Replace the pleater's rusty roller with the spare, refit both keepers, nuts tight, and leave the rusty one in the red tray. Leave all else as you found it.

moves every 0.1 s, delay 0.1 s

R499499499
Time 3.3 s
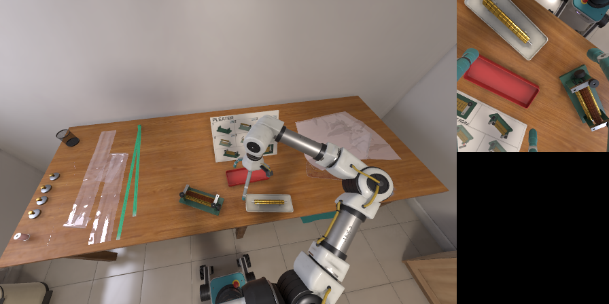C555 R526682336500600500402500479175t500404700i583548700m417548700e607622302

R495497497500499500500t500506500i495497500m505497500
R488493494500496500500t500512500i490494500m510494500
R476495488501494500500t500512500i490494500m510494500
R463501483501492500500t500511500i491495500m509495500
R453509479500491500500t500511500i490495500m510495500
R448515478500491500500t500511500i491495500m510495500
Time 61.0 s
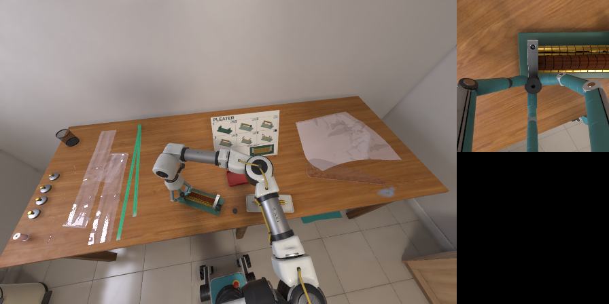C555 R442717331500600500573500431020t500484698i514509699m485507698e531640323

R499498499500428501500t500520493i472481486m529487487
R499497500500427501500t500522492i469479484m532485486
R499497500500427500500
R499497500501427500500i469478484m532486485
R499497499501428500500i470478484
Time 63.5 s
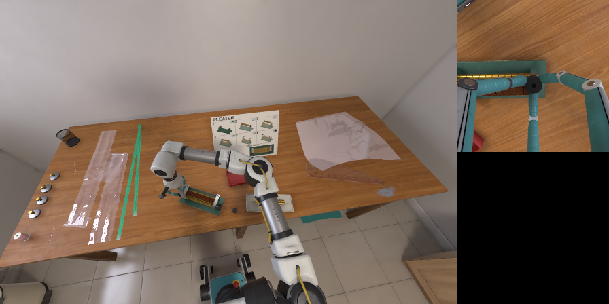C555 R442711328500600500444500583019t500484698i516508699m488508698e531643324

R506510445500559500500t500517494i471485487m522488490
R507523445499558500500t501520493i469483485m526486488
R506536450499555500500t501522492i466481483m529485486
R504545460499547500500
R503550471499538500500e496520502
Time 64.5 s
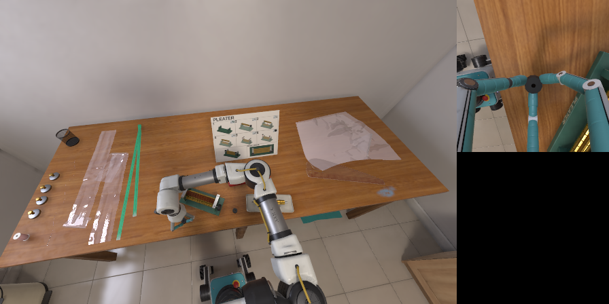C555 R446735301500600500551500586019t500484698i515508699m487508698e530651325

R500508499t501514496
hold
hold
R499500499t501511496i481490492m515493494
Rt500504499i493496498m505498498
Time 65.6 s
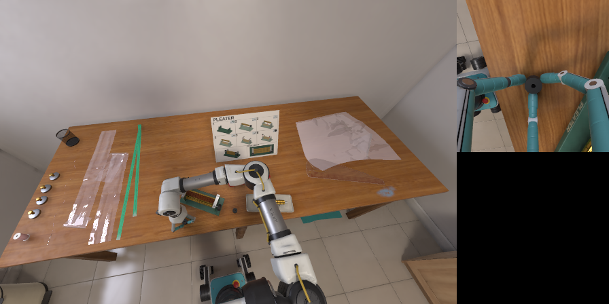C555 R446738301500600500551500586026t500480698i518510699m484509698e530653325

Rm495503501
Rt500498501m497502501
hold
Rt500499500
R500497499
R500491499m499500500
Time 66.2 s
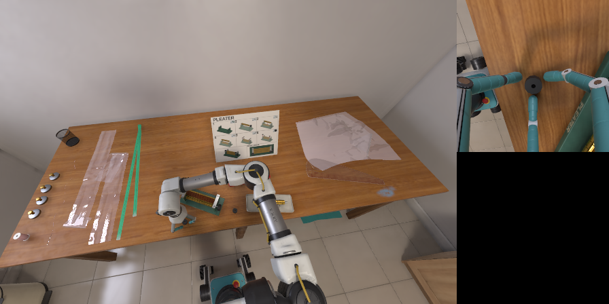C555 R446738301500600500551500586038t500474699i522513699m478513699e530652325

R499484499
R499477499500503500500
R499471501500506500500
R500461506500513500500
R500452513500522500500
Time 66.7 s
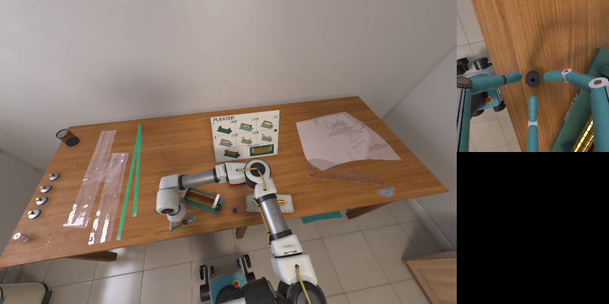C555 R446729302500600500557500582039t500474699i522513699m477513699e531648325

R499448526500532500500
R499452537500541499500
R498461550500548499500
R498471558500553499500
R499484561500556500500
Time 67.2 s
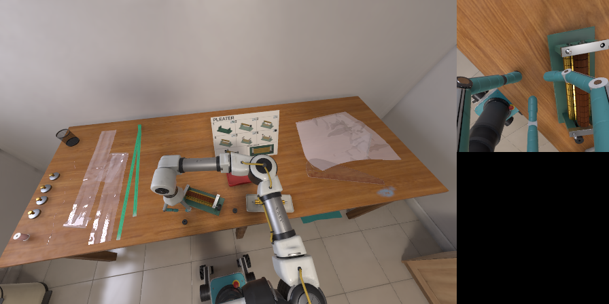C555 R445711318500600499593500538039t500474699i522513699m477513699e534638324

R499494559501557500500
R500505547501551500500
R499511533501542500500e495503500
R499510518501527500500
R499505508501514500500
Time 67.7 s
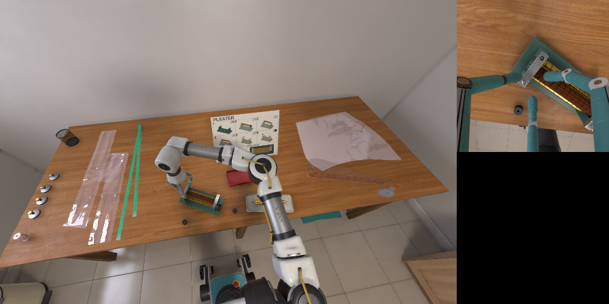C555 R445712336500600499597500475039t500474699i523513699m477513699e533638324

hold
hold
hold
R500508498
R500517498501499500500
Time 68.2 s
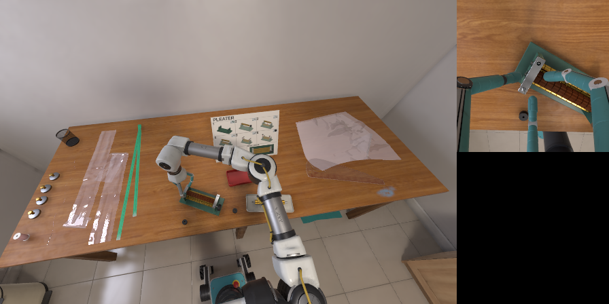C555 R445713337500600500594500467039t500474699i523513699m477513699e533638323

R501523498
R500521499
R500514498
hold
R499502499
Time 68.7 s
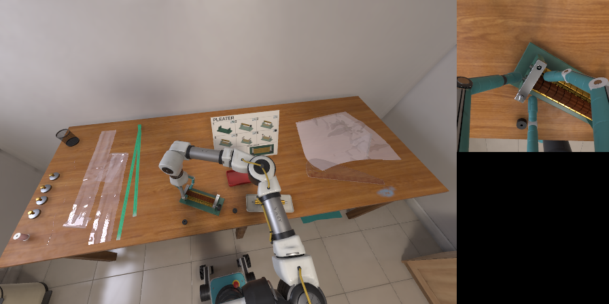C555 R445721337500600500595500468039t500474699i523513699m477513699e533642324

hold
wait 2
Rt500505500i495498500m505498500
Rt500510500i491495500m509495500
Rt500511500i490494500m510494500
Rt500511500i490494500m510494500
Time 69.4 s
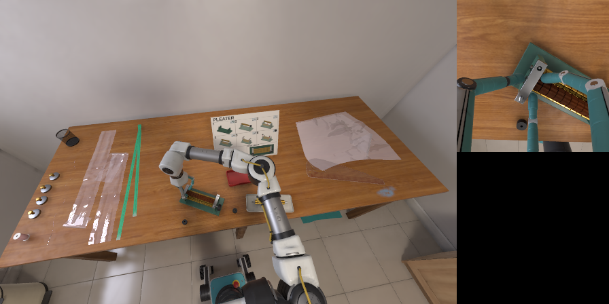C555 R445721337500600500595500468025t500481699i516510699m484510699e533642324

Rt500501499i498499499m502499499
Rt500505497i496496497m504496497
hold
Rt500510498i494494498m505494498
R500494499
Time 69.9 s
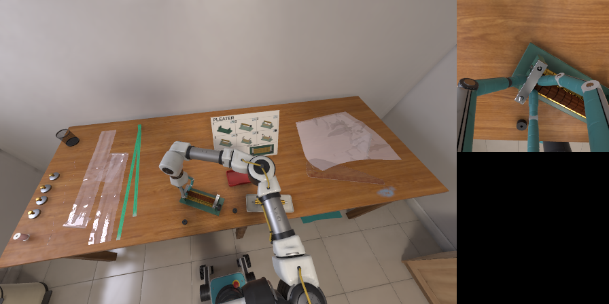C555 R445721337500600500595500468017t500483699i512508698m489508698e533642324

R500488499t500509499
R500483499i496494498
R499480499
R500477504t500509497i498493499m503494499
R502474513i495495498m506495498
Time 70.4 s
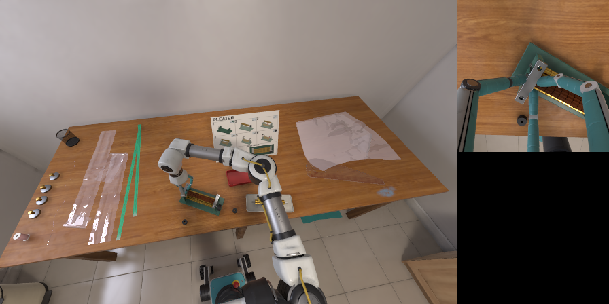C555 R445715338500600500595500468016t500483700i510507699m489507699e533639324

R505474528
R509476544
R510486556
R512500561
R511520556
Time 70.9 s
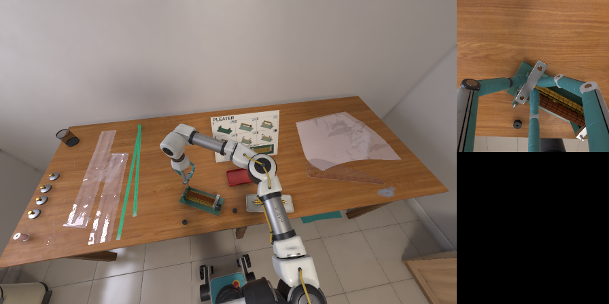C555 R448707353500600500595500468014t500483700i509508699m491508698e533638323

R509539547
R507551534
R504558522
R502554512
R501546505
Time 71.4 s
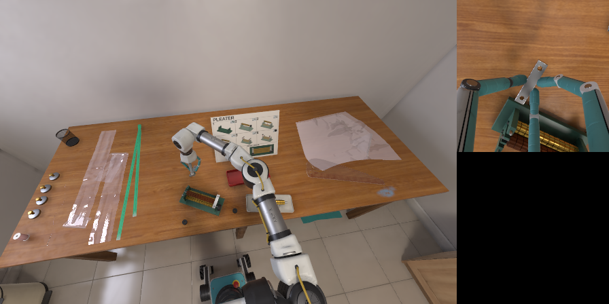C555 R451728370500600500595500468014t500483700i509508698m491508698e528651324

R500534501
R500525499
R500516498m503494498
R499508498
hold
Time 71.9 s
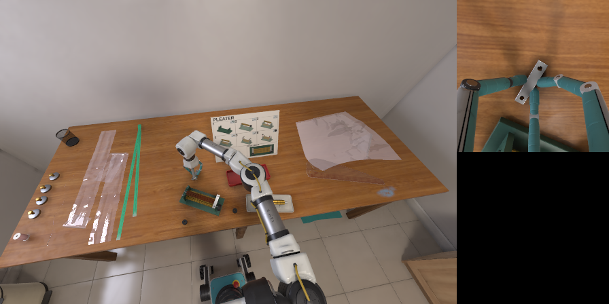C555 R452738371500600500595500468014t500483700i509508698m491508698e528656324

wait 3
Rt500506498i497496498m503496498
Rt500502499i499499499m501499499
Rt500499500i501500500m499500500
R500499499t500499500i502500500m499500500
Rt500498500i502500500m498500500
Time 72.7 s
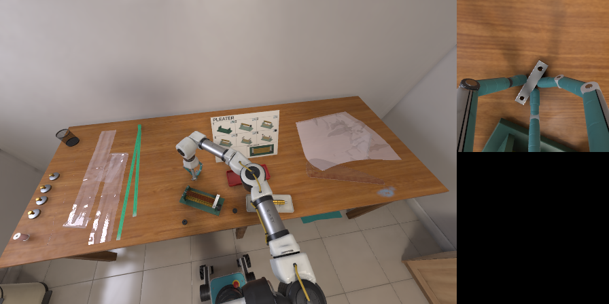C555 R451739371500600500595500468016t500483699i509509698m491509698e528656324

Rt500497500i503501500m497501500
Rt500494500i507503500m493503500
Rt500489500i510504501m489504501
Rt500490500i509503501
Rt500493500
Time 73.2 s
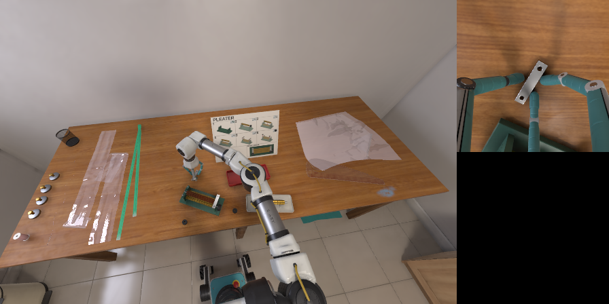C555 R452739371500600500595500468031t500476699i517512699m483512699e528656324

Rt500501500i503500500m497500500
Rt500504500
R499497499
R499492499
R499484498
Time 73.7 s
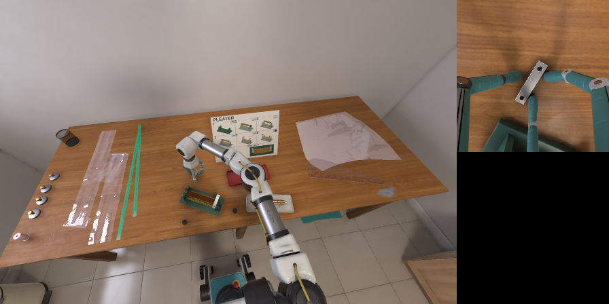C555 R451739371500600500595500468039t500473699i522513699m477513699e528656324

R500476498
R502469496
R506460491
R510454483
R518451472
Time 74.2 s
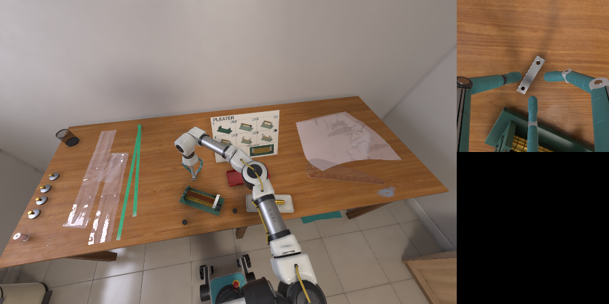C555 R452729370500600501595500468039t500474699i522513699m477513699e530651324

R525455462e541469503
R531463453
R535471448
R537480445
R538486443
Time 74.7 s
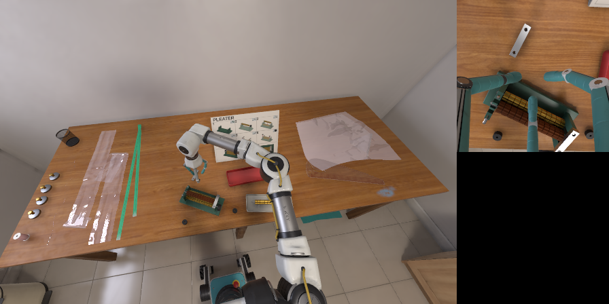C555 R464712353499600502595501468039t500474699i523513699m477513699e552637326

R538491442
R538495442
R537501443
R535505447
R528509457e527502495
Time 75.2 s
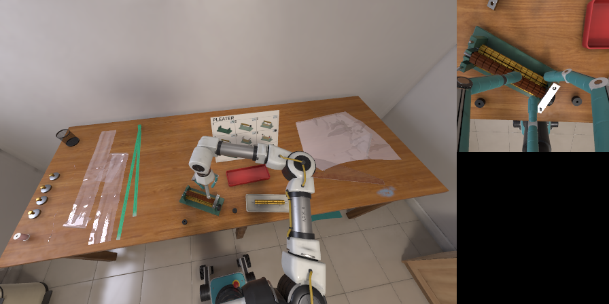C555 R478709333499600502595501468039t500474699i522513699m477513699e567635324

R520512469e520502496
R510510482e510502498
Re504504500
hold
hold
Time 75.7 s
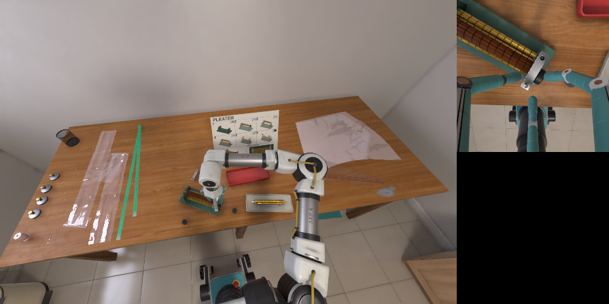C555 R486713321500600501595501468039t500474699i522513699m477513699e574635323

hold
hold
R500507499
R500516499
R500521499
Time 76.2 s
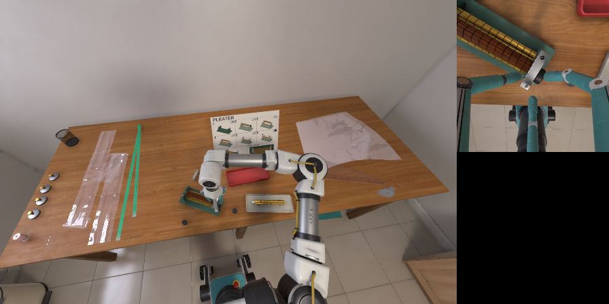C555 R486714320500600500595500468039t500474699i523513699m477513699e575636323

R499520499
R499514498
hold
hold
hold
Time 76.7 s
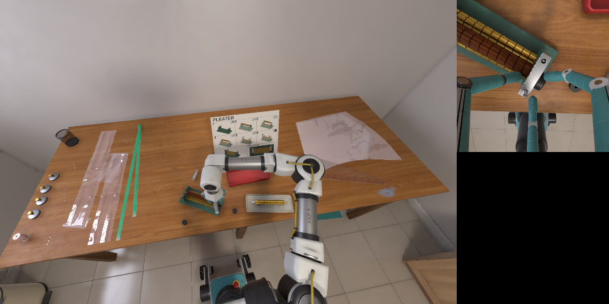C555 R486720320500600500595500468039t500474699i522513699m477513699e574639323

hold
Rt500505500i496498500m504498500
Rt500511500i491495500m509495500
Rt500512500i491494500m509495500
Rt500512500i490494500m509495500
Rt500501499i499499499m501499499
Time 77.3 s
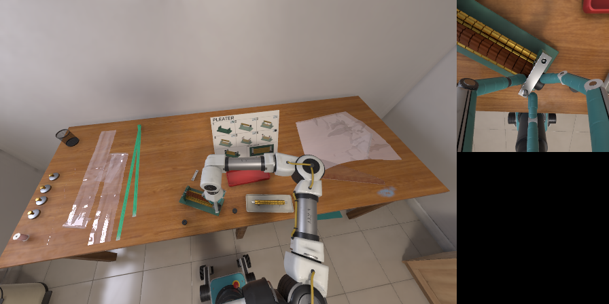C555 R486720320500600500595500468023t500482700i515509699m485509699e575639323

Rt500505497i496497497m504496497
Rt500506496i496496497
Rt500507498i497496499m503496499
R499495499t500507499
R499489499i499496500m501496500
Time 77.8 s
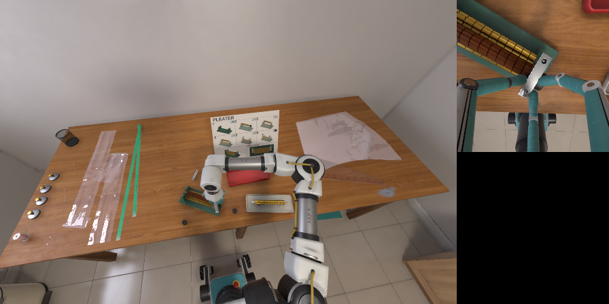C555 R486720320500600500595500468018t500483699i512508698m488508698e575639323

R499483499
R500479499
R499476504
R497473512t500507498i498494499m502495499
R494470526t500508497i497494498m503495499
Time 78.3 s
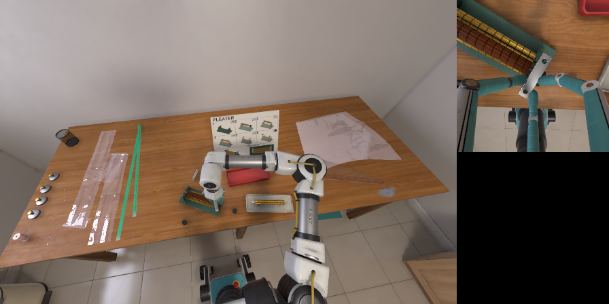C555 R486713321500600500595500468018t500483700i512508699m487508698e575636322

R491467539t500509497i497493498m504494499e490488499
R488471551m503494499e484491501
R486479559e480496503
R487497560e479505505
R488517558
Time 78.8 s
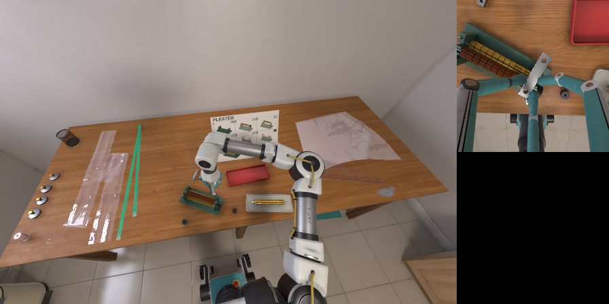C555 R483704338500600500595500468017t500483699i512508699m488508699e570633323

R490536548
R492550536
R495559524
R497561515501500500500
R498555507i498493499m502493499
